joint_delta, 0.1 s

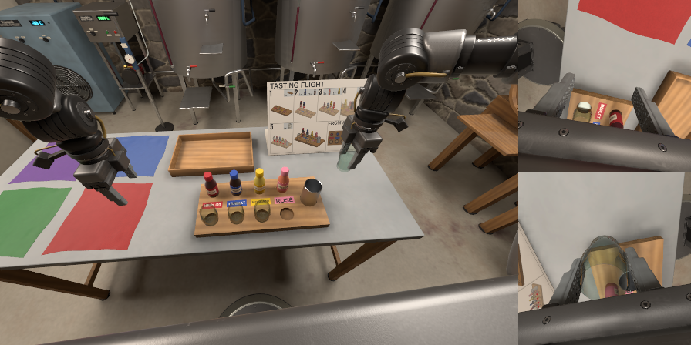R joints 116 43 -119 109 -74 14 64, 500 -330 192, 0 0 -100, -100 0 0, 54. L joints 122 43 -120 123 -72 15 77, 450 299 212, 0 0 -100, 100 0 0, 76. Torso joints 778. Base. Camera 127 -10 618, 63 -7 -77, -12 -99 0

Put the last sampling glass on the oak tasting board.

R516453489564542502607495
